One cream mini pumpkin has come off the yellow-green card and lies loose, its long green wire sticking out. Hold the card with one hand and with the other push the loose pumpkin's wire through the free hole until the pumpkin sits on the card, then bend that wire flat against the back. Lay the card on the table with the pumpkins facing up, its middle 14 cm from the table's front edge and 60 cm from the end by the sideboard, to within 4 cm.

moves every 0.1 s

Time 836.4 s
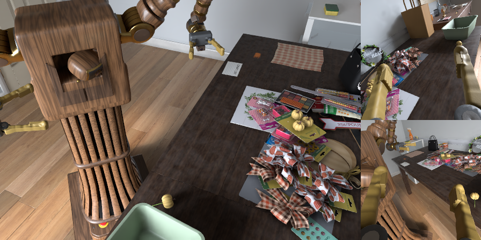C541 R409616401584506554547543423100e334556419 L522633495517507402401503483100e520561523

R499499502 L499499502
L504501501501500500500
L511503499503499502500
L523507496506497504500
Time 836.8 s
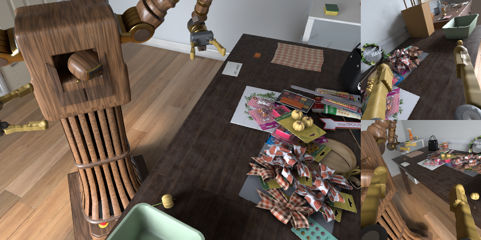C541 R409616401584507554547543423100e334556419 L524633494517509402401502483100e520561522

L536511492510495506500
L549514489513493507500
L557516488516491508500
L561517487517490509500
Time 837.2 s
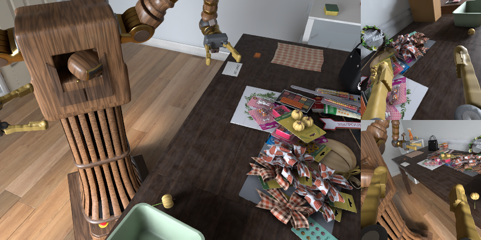C541 R409616401584507554547543423100e334556419 L540638490522526406403497476100e517558515

L563518487518489510500
L563518486519488510500e490501453
L564518486519488509500e492505451
L563518486520487508500e494510452
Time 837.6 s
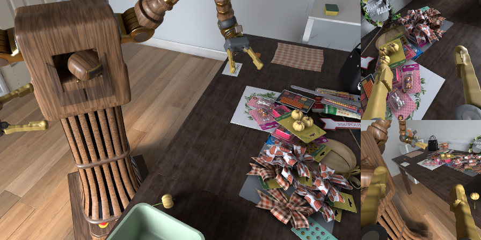C541 R409616401584507554547543423100e334556419 L561645486529548417407492463100e515558503

L563517486519487508500e496515455
L563517487519486508500e499520456
L563517487518486508500e502526458
L562518487517486507500e506532461
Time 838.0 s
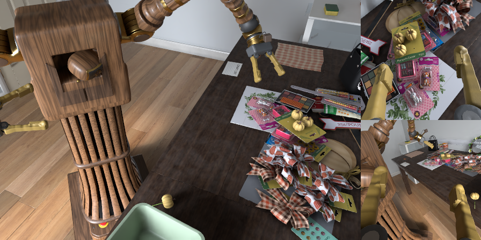C541 R409616401584507554547543423100e334556419 L582651481534567434415492449100e515563491

L561519487516487506486e509538465
L554522487514489505500
L545526486511491503465
L533531487507494502500
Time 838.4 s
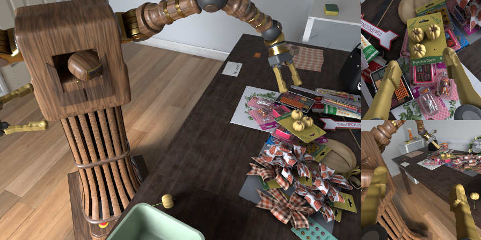C541 R409616401584507554547543423100e334556419 L600659476536578449422495438064e520574484

L523535488504496501490
L514532491
L508526494e507529490
L503516496
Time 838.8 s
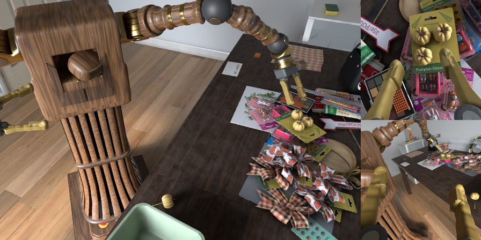C541 R409616401584507554547543423100e334556419 L605669472536580452423496436060e524583483

hold
hold
hold
hold
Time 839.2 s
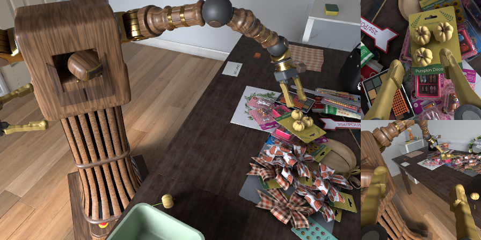C541 R409616401584507554547543423100e334556419 L605671472536580452423496436060e524585482

hold
L499499502
L499498503
hold
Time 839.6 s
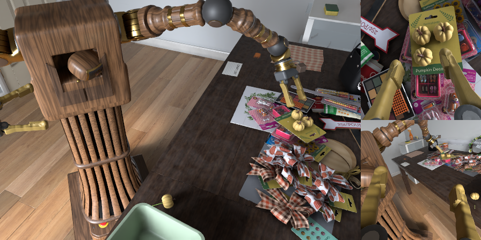C541 R409616401584507554547543423100e334556419 L605670472536580452423496436060e524585482

hold
hold
L499505500
L501511498
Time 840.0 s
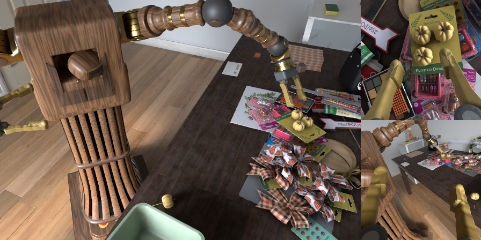C541 R409616401584507554547543423100e334556419 L605671472536580452423496436060e524585482

L503520495
L505525492
L505526491501500499500
L505523491
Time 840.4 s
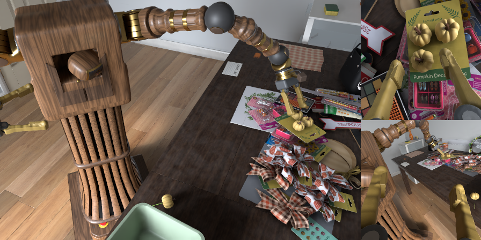C541 R409616401584507554547543423100e334556419 L607679469537580452423497436060e526591482

L505517493
L503511495
L502506498
hold
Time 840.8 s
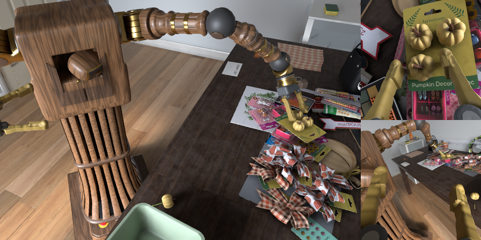C541 R409616401584507554547543423100e334556419 L609684467537580452423497436060e528595482

L499500501
Le498511492
L498499501500500500474
hold
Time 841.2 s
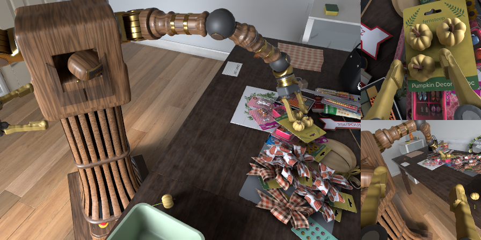C541 R409616401584507554547543423100e334556419 L609684467537580452423497436051e528596482

hold
hold
hold
hold
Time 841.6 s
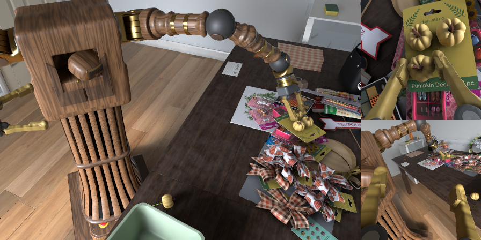C541 R409616401584507554547543423100e334556419 L609684467537580452423497436037e527596482

R506503503502501502500 L499494502
R513508505504503504500 L499488501500501500500
R526516509509505507500 L496478500499504500500
R537522511512507509500 L492469497499508500500
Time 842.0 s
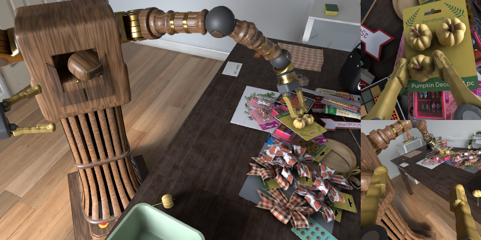C541 R414620402585508552542550424100e337556418 L608680467536580451422497438037e527594482

R546528513516509512500 L483460492497515501500e493486495
R551531514518510513500 L475457486497522501500
R554533515519511514500 L464461479496530501500
R555533515519512513500 L454466474495536501500
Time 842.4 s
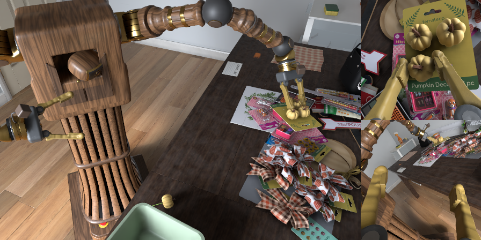C541 R431630406589511545525570433100e349559415 L600666461522578441408495460037e524585482

R555534515520512513500 L447474470494540501500
R555534515520513512500 L442481468494541502500e494499490
R555534515520513512500 L439488466494542502500e493505485
R555534515520513511500 L437493465494541502500e492509480
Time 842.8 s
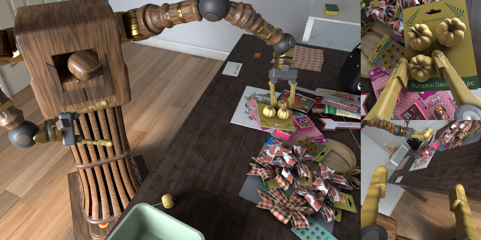C541 R450642411592515535506586449100e363565412 L582660450491574433400493506037e522580481

R555533515521513510500 L435497465494541502500e492512479
R555533515521514510500 L435500465494540502500e490515476
R555533515521514509500 L436502466495540501500
R555533515521514509500 L437505467495539501500
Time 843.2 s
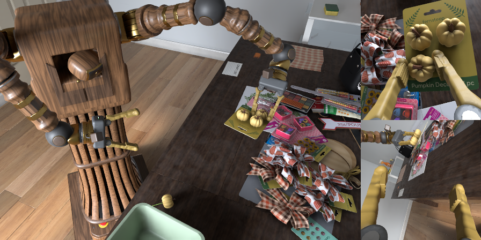C541 R468653416595519525489595471100e377574412 L561660437461570440413494550037e518581475

R554533515520513508500 L441511470495537501500
R552532514518513507472 L445517472495535502500
R548530513514510505500e527549497 L450523475495534502500e493541473
R543528511510508503460e520551495 L453527477495532501500e493546472
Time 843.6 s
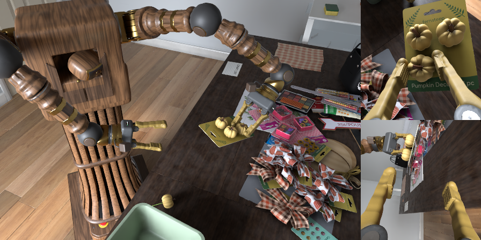C541 R486664420596522517479597492067e389586413 L543666427438566457440496580037e515586468

R535526508506505501463e513552493 L455528479496530501500
R529523506503502500477e510548495 L458527481496527501500
R522517505500501500500e505541495 L467522486497522501500
R515512504e502532496 L476515491497516501500
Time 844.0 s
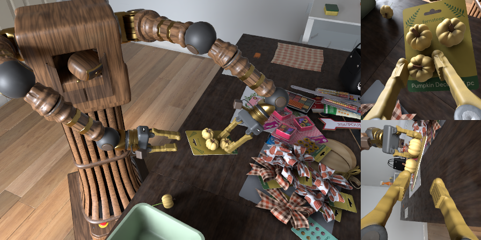C541 R495671422596522516478598497034e393599412 L532675421428564474465499594037e511596460

Re501523497 L485508496498509500500
hold
R500499502
hold
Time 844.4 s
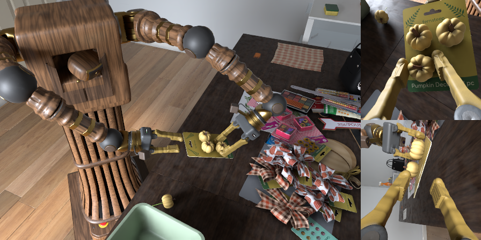C541 R497673422596522515478597496034e393603411 L529677419426564478473501596037e510599458

hold
hold
hold
L499499502
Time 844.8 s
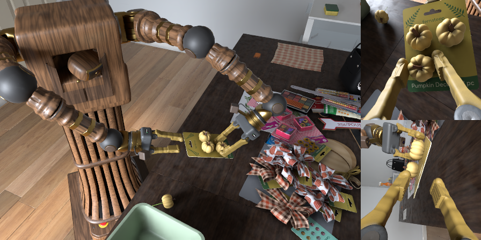C541 R497673422596522515478597496034e393603411 L529677419426564478473501596037e510599458

R498498504
R498498505
L499499502
hold
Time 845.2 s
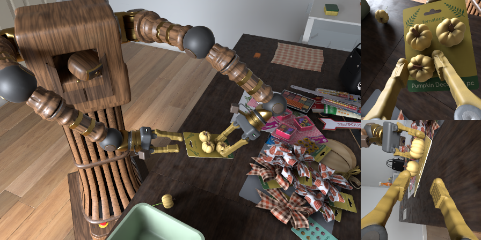C541 R497673422596522515478597496034e393603411 L529677419426564478472501596037e510599458

hold
L498499502
hold
R502499503
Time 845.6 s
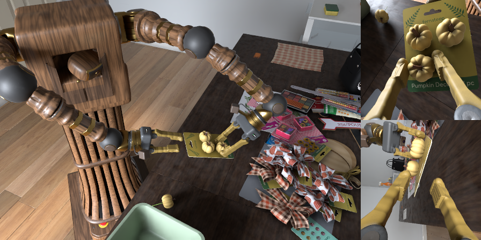C541 R497673422596522515478597496034e393603411 L529677419426564478472501596037e510599458

R506500504e502517499
R513501505500500499496e504521501
R519503506e508528503
R523503506e508530504
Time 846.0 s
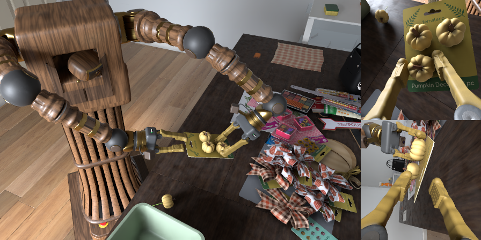C541 R502674423596522515478598496030e395606412 L529677419426564478472501596037e510599458

R523504507e507532505
R519503506e505530504
R513502505e503526503
R507501504e502521502
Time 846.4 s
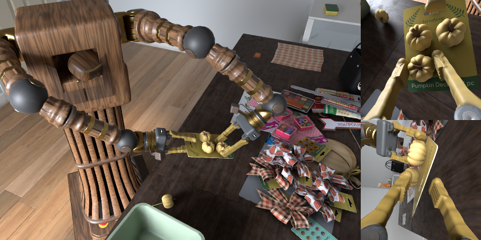C541 R508676424596522515478598496030e397614413 L529677419426564478472501596037e510599458

hold
hold
hold
R498497504
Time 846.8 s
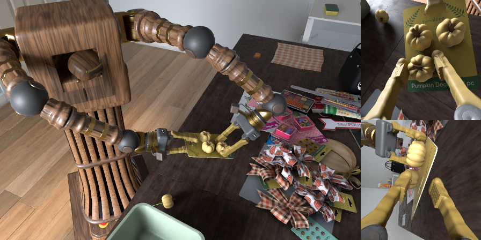C541 R509676424596522515479598496030e397616413 L529677419426564478472501596037e510599458

R498497504500501499470
hold
hold
R498498504500500500500
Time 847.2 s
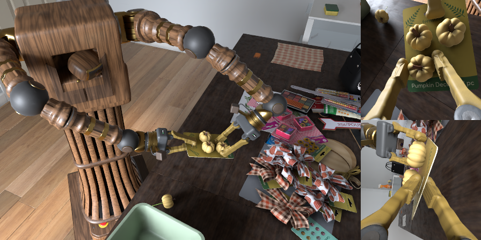C541 R509676424597521514479598496001e397616413 L529677419426564478472501596037e510599458

hold
hold
hold
hold
L498499502500500500515
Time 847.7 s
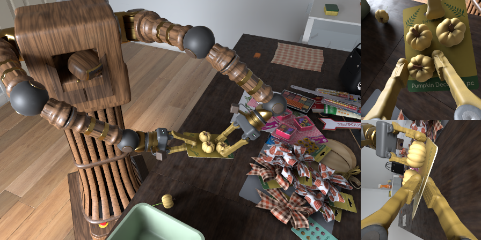C541 R509676424597522515479598497000e397615413 L529677419426564478472501596037e510599458

hold
hold
hold
L500497503
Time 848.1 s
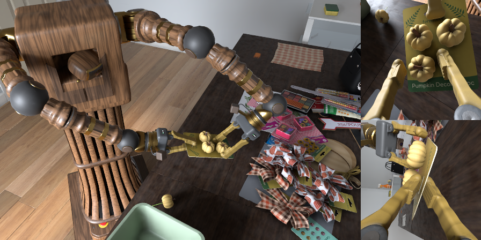C541 R509676424597522515479598496000e397615413 L529677419426564478472501596052e510599458

L504494504
L510489504
L516483502500499499500
L519479494498498496500
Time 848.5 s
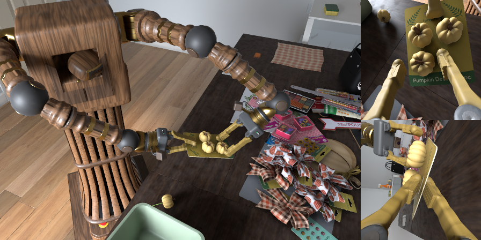C541 R509676424597522515479598496000e397615413 L531675420426564478472501596052e512599460

L519477480495495492500
L513480465493493488500
L504483453492492486500
L489488450493495488500
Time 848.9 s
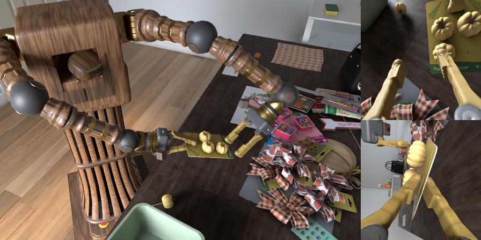C541 R509676424597522515479598496000e397615413 L538668409435570470467510594052e511595460

L472494455496499492500
L456501463499503497500e476518477
L444506471502507501500
L438510475503509502500
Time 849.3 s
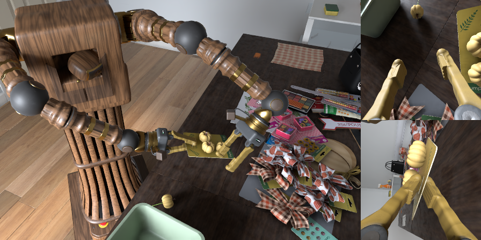C541 R509676424597522515479598496000e397615413 L527667395439573469469514594052e502594453

L437512478504509503500
L439515479503508501500
L443519480502507500500
L448521482500506498500
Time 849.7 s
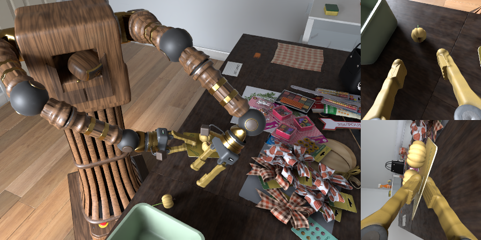C541 R509676424597522515479598496000e397615413 L507673386435573478479510597052e492596447

L452522484500505498500e479534486
L459519487499504497500
L468516490500503498500
L479510495499502498500
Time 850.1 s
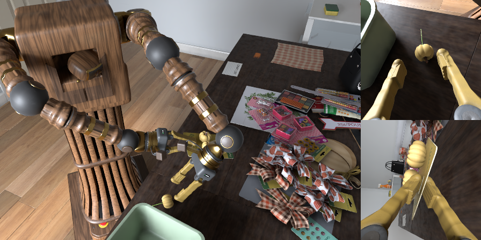C541 R509676424597522515479598496000e397615413 L494679381436575482484510598052e483600443

L489504499
hold
L497498503500500500500
hold
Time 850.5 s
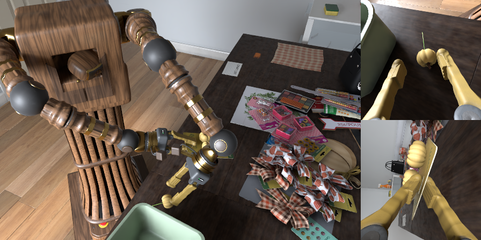C541 R509676424597522515479598496000e397615413 L491681379437575482485511598052e482600442

hold
L497503504501499501500
L495508504501498502500
L493516504502496504500
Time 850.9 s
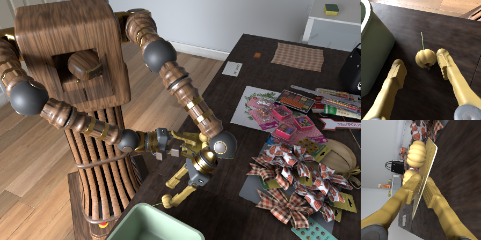C541 R509676424597522515479598496000e397615413 L490683379436575483484509598052e482601442

L491520504502495504500
L489520504502496503500
L489517503501497502500
L491513502
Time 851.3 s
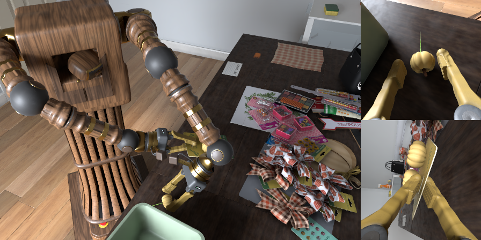C541 R509676424597522515479598496000e397615413 L487690379434573481479506598052e483606442

L493509502
R498498504
L497500503500500500500
hold
hold
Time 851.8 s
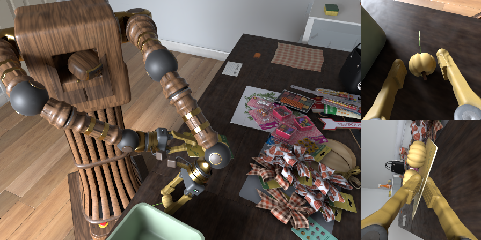C541 R509676424597522515479598496000e397615413 L486692379434573481479506598052e483608441

hold
L498498504500500500483
hold
hold
hold
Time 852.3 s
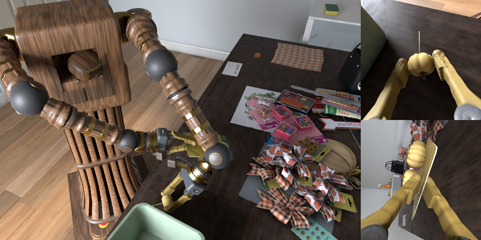C541 R509676424597522515479598496000e397615413 L486692379434573482479506598039e482608441

hold
L498498503499500500495
hold
hold
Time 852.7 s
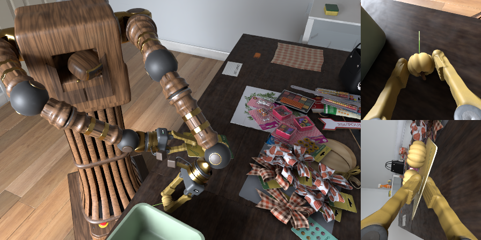C541 R509676424597522515479598496000e397615413 L486692379434573481479506598039e482608441

hold
L498494504
L499489504
L501478505498502499500
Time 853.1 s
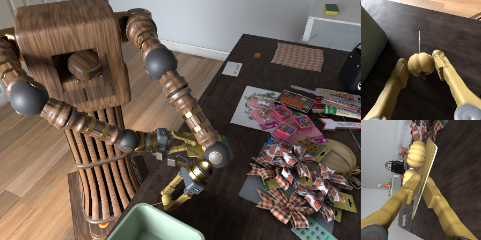C541 R509676424597522515479598496000e397615413 L486690379434573481479506598039e482607441

L506468507495504497500
L514457510490509495500e504486502
L521450513486514493500
L528446517481520490500
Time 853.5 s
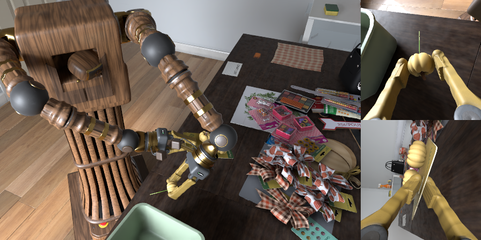C541 R509676424597522515479598496000e397615413 L492677381437575480491519598039e481596443

L533445521478523488500
L537446526474526486500
L539449529472529485500
L540453533470531484500
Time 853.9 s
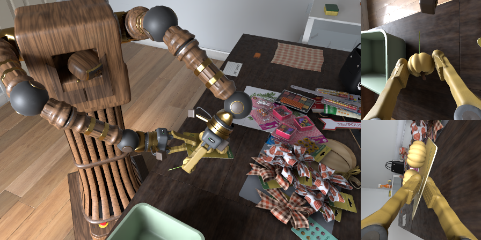C541 R509676424597522515479598496000e397615413 L504659389443578475525546585039e483580448

L539458536468533483500e521478519
L537467541467534483500
L534477545466535482500
L530487549465536481500
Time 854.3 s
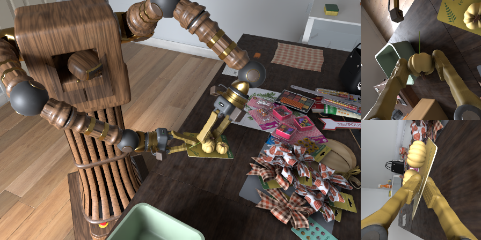C541 R509676424597522515479598496000e397615413 L517649403447578466563563546039e488568458

L528493552464536481500e532488529
L526497554464537481500
L525499554465536481500
L523503550467534482500
